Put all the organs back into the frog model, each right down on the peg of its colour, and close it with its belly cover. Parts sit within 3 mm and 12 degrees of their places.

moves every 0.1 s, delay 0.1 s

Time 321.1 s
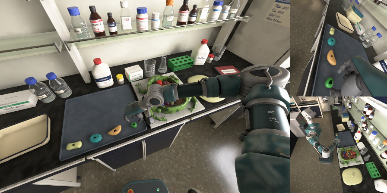C550 R481637320501600500400501504029t515517624i515577625m506543575r490540566l479540559e579559308 E495549

R499505499
hold
hold
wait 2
R500500498
hold
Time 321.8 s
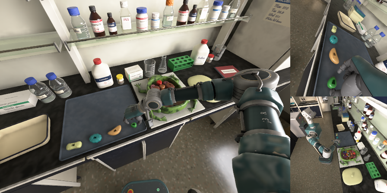C550 R480640320501600501400501503029t515517624i515577625m506543575r490540566l479540559e579560308 E495549

hold
hold
R499504499500501500500
R499508499
R499511499
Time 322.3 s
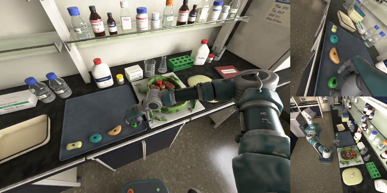C550 R481642320501600501400501504029t515517624i515577625m506543575r490540566l479540559e579561308 E495549

R499511499t500503500i500497500e497504501
R499510499m500500499e498502501
R499507499t500507499i500493499m500500497r500500498l500500498
R499504499t500501500i500499500m500501500r500500501l500500501
R499501499t500504499i500495499m500500499r500500499l500499500
